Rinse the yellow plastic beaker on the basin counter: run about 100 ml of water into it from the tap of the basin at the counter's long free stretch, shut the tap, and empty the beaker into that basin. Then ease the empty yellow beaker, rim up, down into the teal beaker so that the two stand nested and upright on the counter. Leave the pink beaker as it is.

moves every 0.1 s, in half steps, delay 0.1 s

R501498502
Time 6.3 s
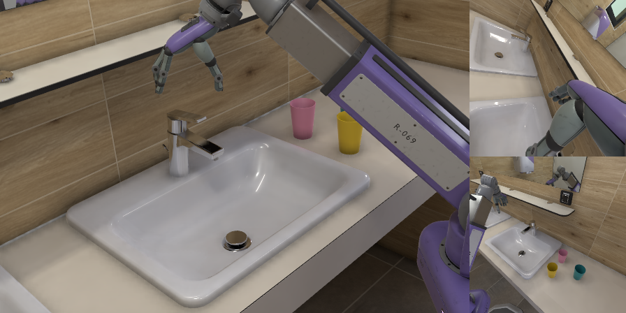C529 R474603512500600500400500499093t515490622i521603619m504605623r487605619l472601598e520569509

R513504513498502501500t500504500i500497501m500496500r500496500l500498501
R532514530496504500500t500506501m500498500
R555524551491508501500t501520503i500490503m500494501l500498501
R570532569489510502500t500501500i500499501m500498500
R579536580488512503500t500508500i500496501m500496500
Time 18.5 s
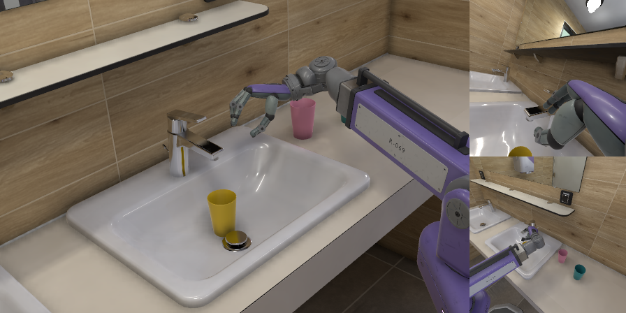C529 R497646559443571460420441508032t515521622i521568623m504567623r488566620l472569608e559632559

R476478510514502538500t500508500l500497500
R477478505514504538500
R479480504512504539500t499506500
R479482501514502538500t500505498i500497499m500498499
R478486499514502538500t500503500i500499500m500500499
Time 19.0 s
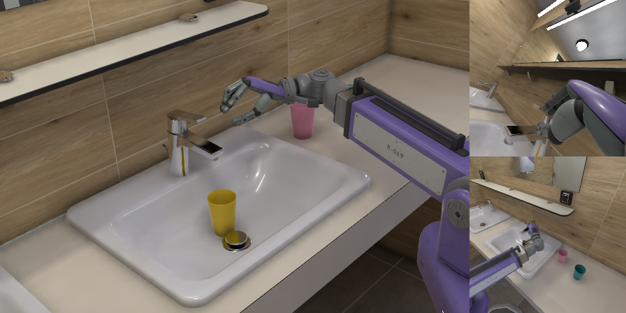C529 R490640561421553469444417501019t515530622i521564623m504564623r488565620l472567608e557639559

R474488495513502537500t500501500
R466492490512502535500i500502500m500501500
R452500487511500529500
R441508484506500522500
R441514484504500514500
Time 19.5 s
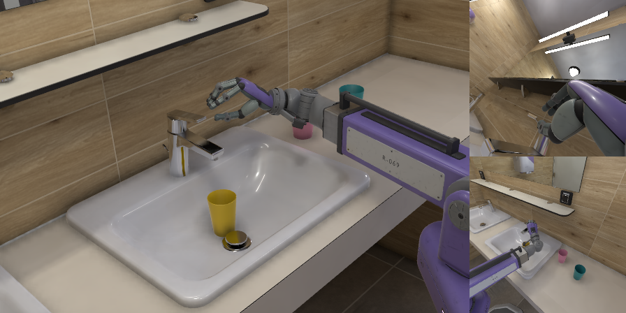C529 R480638559409533474468406493018t515531622i521564623m504564623r488565620l472567608e548648558

R451514485
R470508490
hold
hold
R502500499
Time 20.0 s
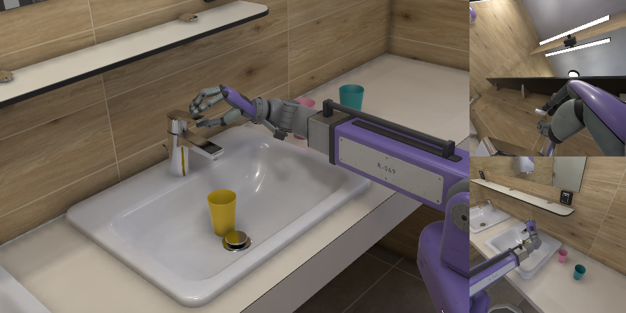C529 R473640558408531474470405492018t515531622i521564623m504564623r488565620l472567608e542650557

hold
hold
hold
R503498501
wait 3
R494484506
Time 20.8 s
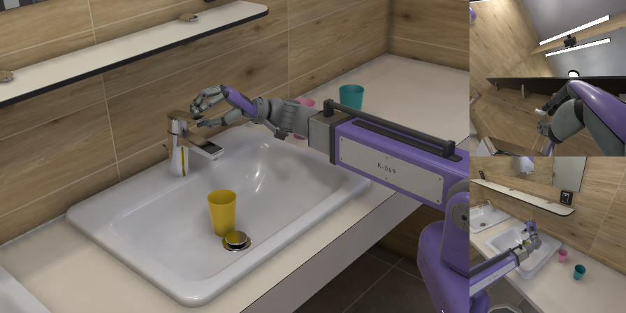C529 R473640558408531474470405492018t515531622i521564623m504564623r488565620l472567608e542650557

R487468513
R479458520
R477458523
R477466523t498505498
R479476520t497506498
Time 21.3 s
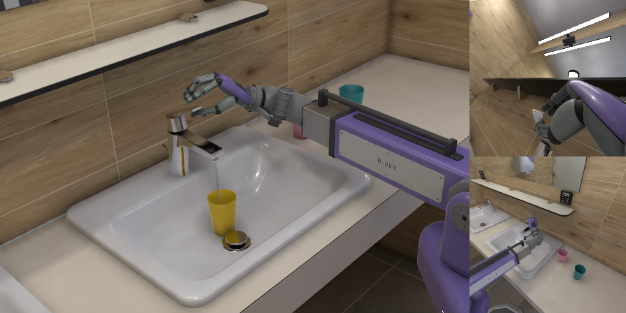C529 R469632562409531474470405492022t518527623i521564623m504564623r488565620l472567608e537643561

R487486510t496507498
Rt496507498
Rt495508498
Rt495509498
Rt494510497
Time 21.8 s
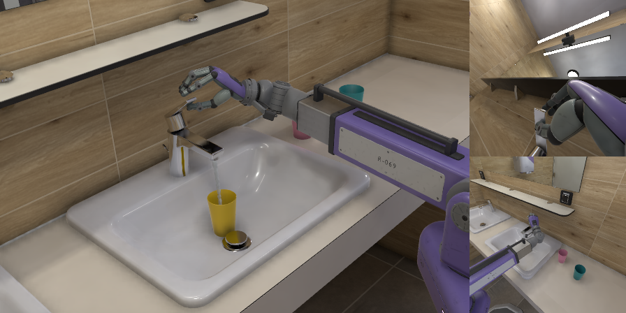C529 R467631563409531474470405492022t518527623i521564623m504564623r488565620l472567608e536642563

R500500500t494511497
R509510492t493511497
R520522483t494512497
R526532477t495510497
R527538474t499503499
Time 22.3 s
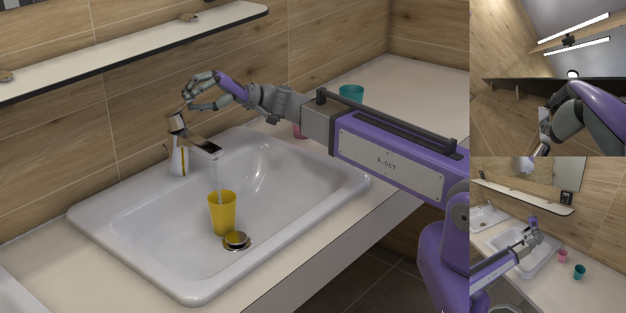C529 R470634561408531474470405492013t511538620i521567623m504564623r488565620l472567608e539645560

R523540477t503495501
R516540481t504493502i501496499
R511534487i501495499
R506530491i500494499
R504518495t501498501i500494499
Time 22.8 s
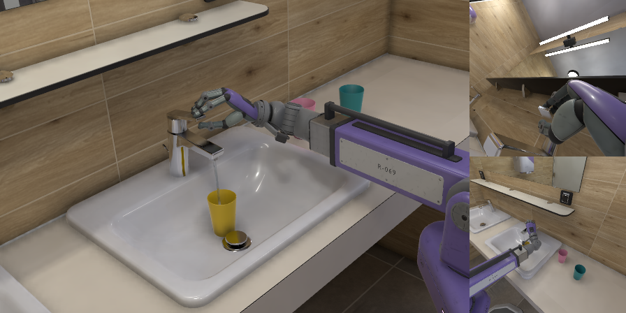C529 R474643557408530474471405492020t515532621i522568623m504566623r488565620l472567608e543653556

Rm500497500
Ri500490498
Ri499489498m501494499r500498499
Ri499488498m501493498r500497499
R504496502t500497500i499491499m501496498r500501499l500504500
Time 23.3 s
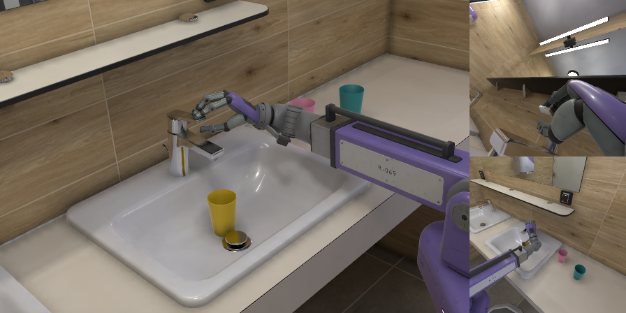C529 R475643557408530474471405492023t515531622i521569623m504568624r487566620l472567608e543653556

R514478508t500493500i500495499m500500498r500505499l500507500
R534466517t500490500i500500499m500505498r501509499l501509499
R557462521501500497500t500489500i500508499m500512499r500512500l500511499
R565474521498500492500t500488499i500516500m500514500r500512501l500511498
R553490517494500483500t500488500i500517501m500513501r500512501l500511498
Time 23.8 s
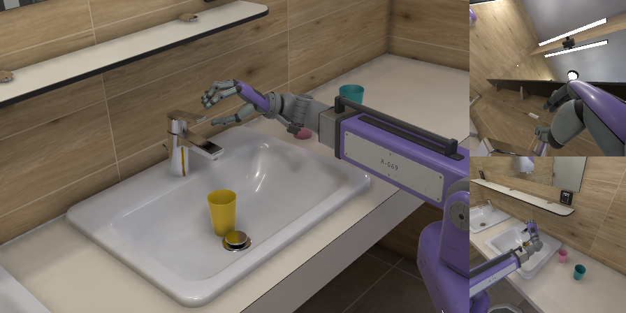C529 R484637561409533474468406492042t515518622i521573623m504577622r488578619l472580607e551647558

R537504515489502474500t500488500i500513501m500512501r500511500l500510497
R527512509486502466500t500488500i500513499m500512500r500511500l500509497
R521516508486502462500t500488500i500512498m500512500r500511500l500508497
R518522506487502459500t500489500i500512498m500511500r500511500l500508497
R519524505485502460500l500506497
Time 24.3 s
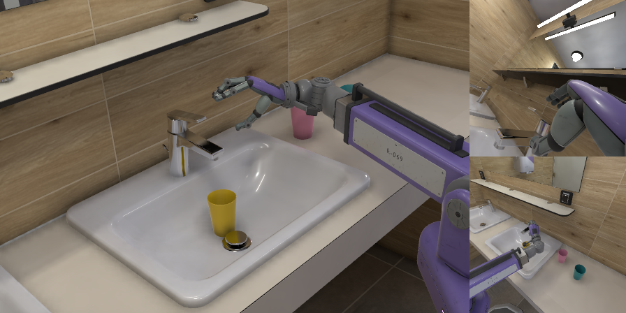C529 R491641563421554471443418502080t515500622i521595622m504595623r488595620l472594602e558639559

R520526502485502460500
R521528499486504462500
R521534496488504461500
R525538494486506462500
R523540495485506460500
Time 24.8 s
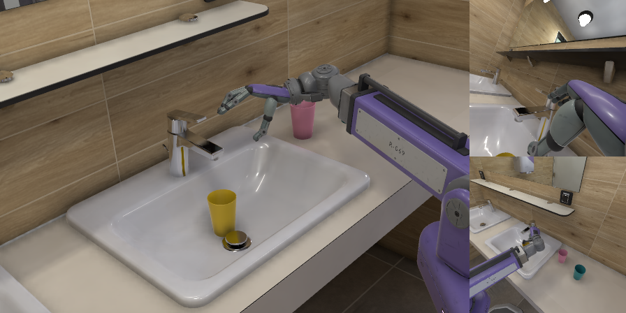C529 R497650563442573465420442514088t515496622i521598621m504599623r488599620l472597601e561634558

R520546495485508460500
R515552498486510462500
R507558500487512463500
R499566505487516463500
R486576511487518463500
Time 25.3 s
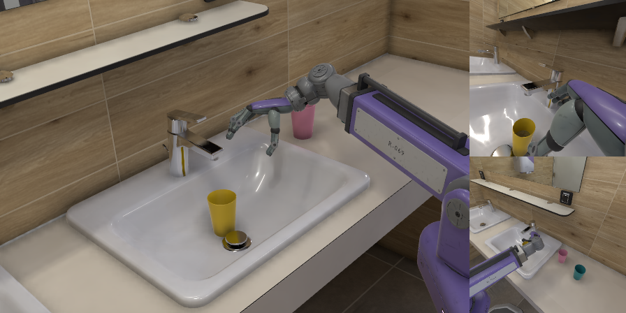C529 R501664563463583459408473528088t515496622i521598621m504599623r488599620l472597601e558635557

R475584513488520465500
R462588507490520469500
R453590491492520475500
R446584470494514483500
R441568445
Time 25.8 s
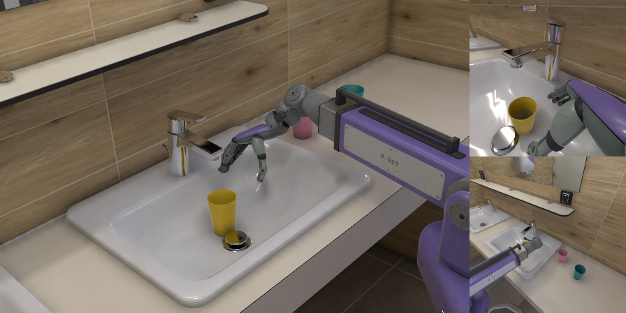C529 R492686562477586455410499544088t515496622i521598621m504599623r488599620l472597601e545645555

R446546435t500502500i500497501m500497500r500497500l500498501
R457528442t500503500i500498500m500499500r500496500
R474512462t501517501i500492502m500495500l500498501
R489504481t500501500i500498501m500498500r500499500
Rt500505500i500496501m500498500
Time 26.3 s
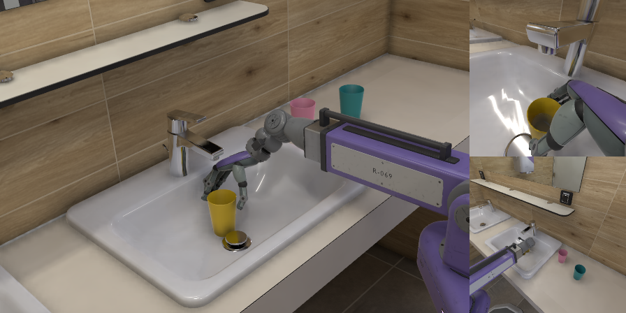C529 R483694551478587455410500544073t516506623i521593622m504595623r488595620l472595602e538651546

Rt499494499i500502500
R500498500t500497499
Rt500498499i500499500m500499500r500499500l500499501
Rt500504500i500499500m500495500r500495500l500496502
Rt500508500i500501500m500492500r500492500l500493503
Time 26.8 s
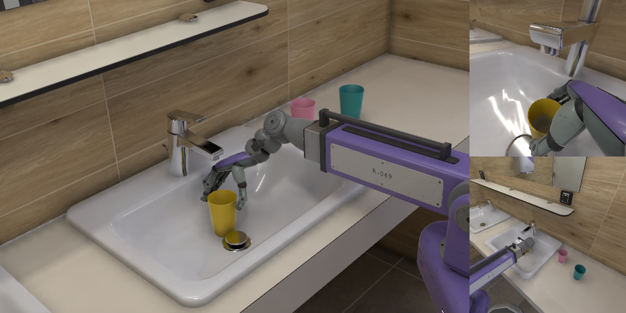C529 R483694550478587455410500544077t515502622i521593622m504594623r488594620l472594602e538651545

Rt500511500m500490500r500490500l500491503
Rt500509500m500489500r500489500l500491503
Rt500498500i500501500m499500500r500499500l500499500
Rt500512499i500493501m500496499
Rt502528496i499484502m500492499
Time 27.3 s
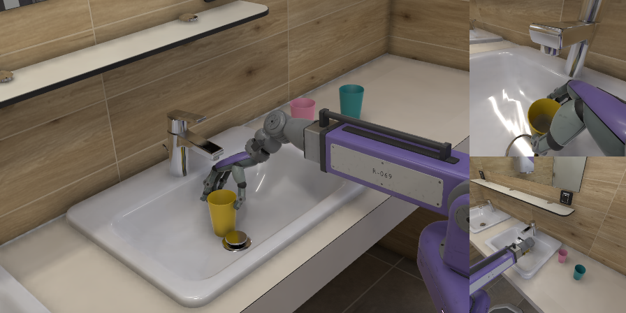C529 R483694550478587455410500544069t515507622i521594622m504588623r488586620l472586605e538651545

R502498503t503539491i499479502m501488498
R510488513m501487498
R523476526502502499500t503540488i499476501m501481497r500497500l500498501
R542464538507502496500i499477501r500495500l500496501
R553456545514502492500
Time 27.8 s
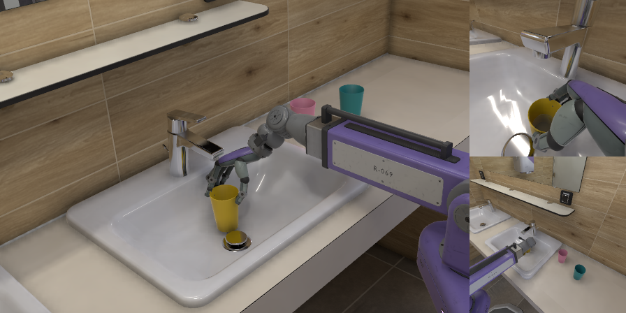C529 R487690555478587457411500545063t515511622i521591622m504587623r488585620l472586605e541648548

R548454541523504488500m501482497
R534456536530506484500
R519460531535508481500
R509466530535510481500
R503472528534512479500
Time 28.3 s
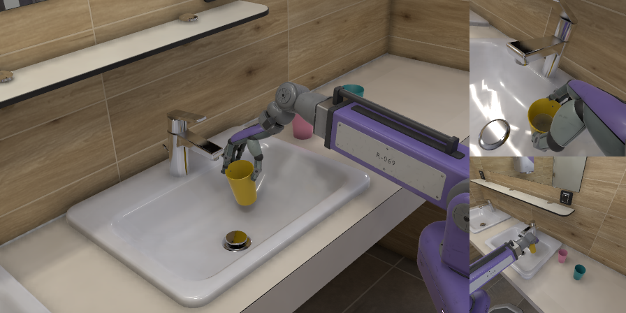C529 R495680565489597480413500550063t516511623i521591623m504587623r488583620l472583606e543635546

R500476526536512478500
R499478522536510478500
R500480519536510478500
R502482515533510477500
R505486511534510475500
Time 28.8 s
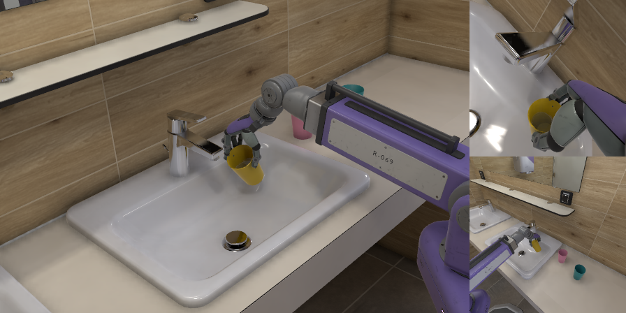C529 R496676572506599509419500558063t516511623i521591623m504587623r488583620l472583606e536630538

R507486507534508475500
R508488505534508475500t501540488
R508490502534508475500
R510492501533508473500
R511492498531508474500
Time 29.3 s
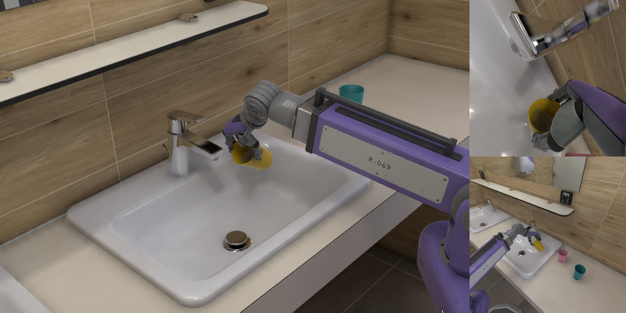C529 R499673574528590534423500564063t515511623i521591623m504587623r488583620l472583606e529630528

R512492497531508474500
R514494496532508471500
R516496495532506471500
R516496495529506471500
R516496492529506471500
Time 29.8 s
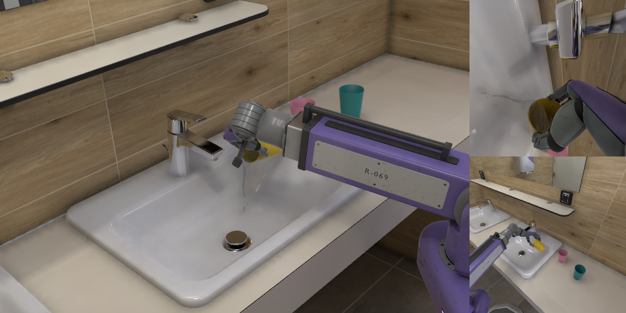C529 R503671574549569552427500569063t515511623i521591623m504587623r488583620l472583606e522636519

R516496492529508471500
R518500491529506471500
R519500493529506471500
R521500492529506471500
R520500490528508469500
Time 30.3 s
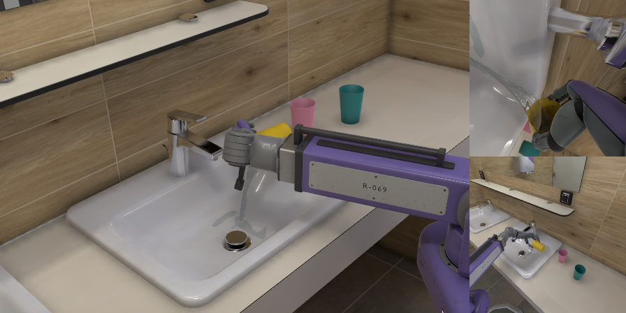C529 R508670573566540563431499573063t515511623i521591623m504587623r488583620l472583606e518646512

R522500489526508470500
R523500491524506471500
R521500492523506472500
R513500494515504482500
hold
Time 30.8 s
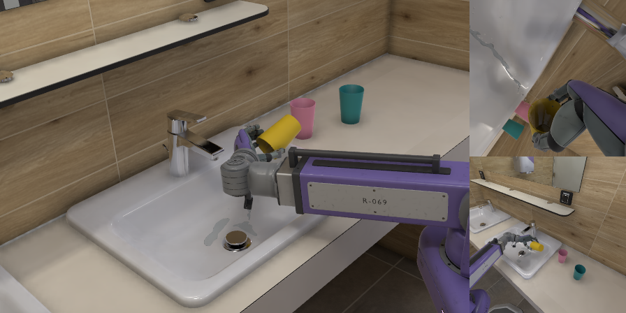C529 R513669571576511564435500576063t514511623i521590623m504587623r488583620l472583606e517657508

hold
hold
hold
R503500501t504540488
hold
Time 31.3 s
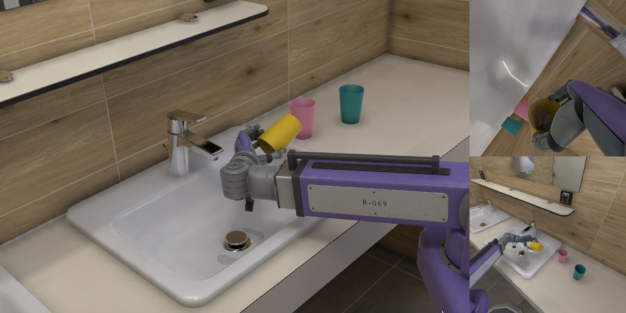C529 R513669571576510564435500576063t515511623i521590623m504587623r488583620l472583606e517657508

R504500502
R501500502
hold
hold
hold
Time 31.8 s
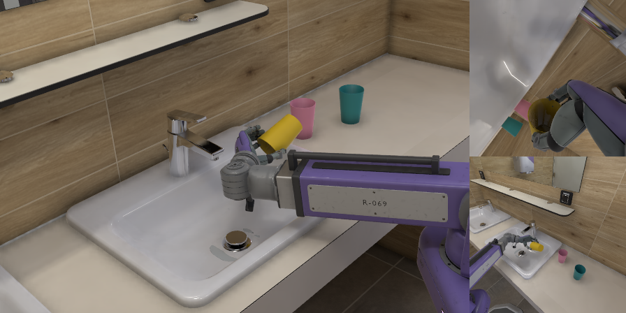C529 R514669571576511564435500576063t515511623i521591623m504587623r488583620l472583606e517657508

R499488503492502510500
R499478505482504520500
R500470507477504528500
R501470509475504532500
R503468512476506533500
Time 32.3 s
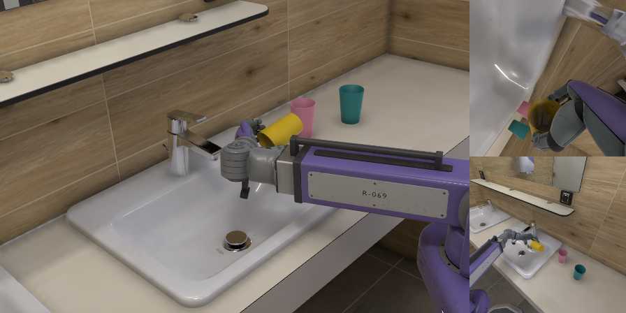C529 R513665572574532559437500578063t515511623i521591623m504587623r488583620l472583606e518646511

R506466513476506533500
R509466515475504532500
R512466516475504532500
R515464521476504533500
R519464524476506533500t502540488i498479501m502482498
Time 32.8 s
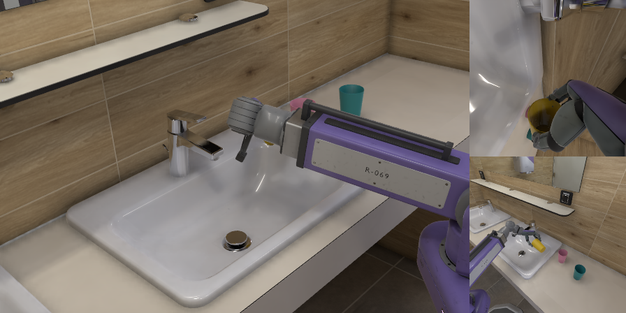C529 R515658575563563546441501581063t515511623i521591623m504587623r488583620l472583606e523628519

R527462528476504533500
R531462532476504533500
R539460537477504535500
R548458544477502535500
R558454553477502535500
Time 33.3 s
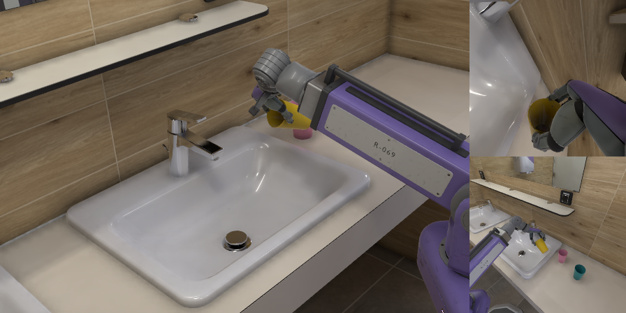C529 R522650583541587528443501582063t515510623i521590623m504587624r488582620l472583606e538613533

R568454562478500532500
R578456570478500532500
R584458576478500532500
R585460582476498533500
R585464586476498533500
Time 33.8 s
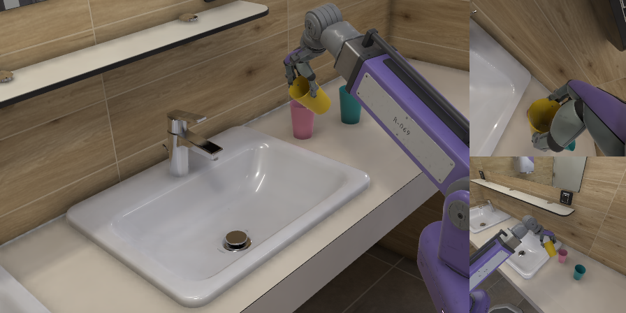C529 R540640600514599509442501582063t515510623i521590623m504587624r488582620l472583606e563600555

R585470589477496531500
R584474592478496530500
R581478594478496530500
R577482596478496530500
R577486599477494528500
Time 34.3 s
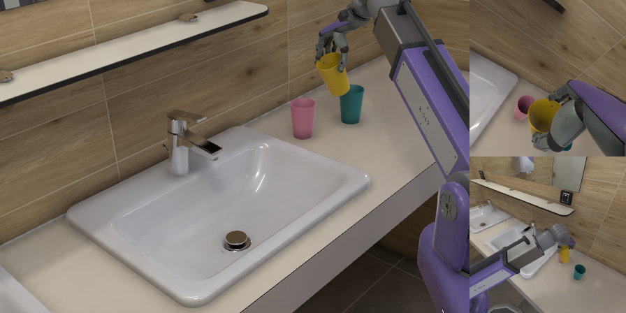C529 R560634622488599488439502579063t515510623i521590623m504587624r488582620l472583606e589594586

R574490598477494528500
R569500598477494528500
R562512591480496524500
R545526566485496518500
R527534540490498511500
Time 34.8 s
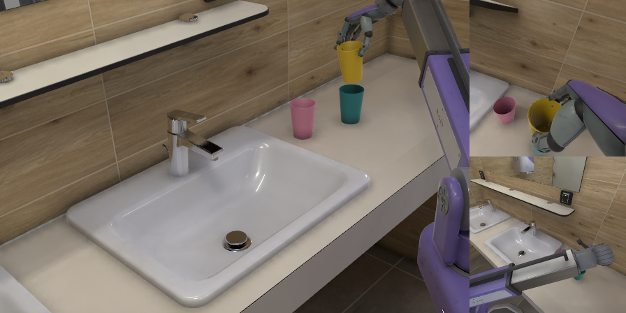C529 R575635645468590470434502575063t515510623i521590623m504587624r488582620l472583606e611598617

R509524515496500505500
hold
hold
R499498498
hold
